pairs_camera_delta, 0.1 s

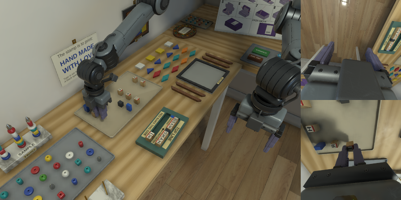R -194 55 882, 0 70 71, 86 36 -36, 19. L 268 100 615, 0 70 71, -80 -43 43, 94. Base. Camera 725, -1 -70 -71

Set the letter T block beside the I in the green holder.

R: position x=+22 y=-9 z=-18 rotation rx=-0.1 ry=-12.8 rz=-13.0 grip=-8 | L: position x=+0 y=+0 z=+0 | base forward=+0 left=+0 turn_left=+0.0
